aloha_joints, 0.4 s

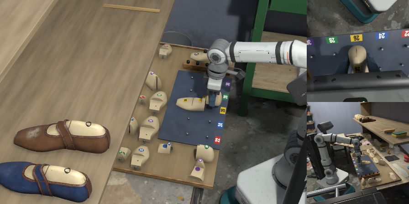R joints -36 -6 114 0 71 -13, 349 213 73, 0 0 -100, -76 65 0, 42. Torso joints 38. Base. Camera -676 995 1293, 64 -33 -70, -46 -89 0
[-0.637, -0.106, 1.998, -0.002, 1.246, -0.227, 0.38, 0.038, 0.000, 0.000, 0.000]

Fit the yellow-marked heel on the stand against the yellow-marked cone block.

[-0.637, -0.100, 2.016, -0.002, 1.222, -0.235, 0.29, 0.038, 0.000, 0.000, 0.000]
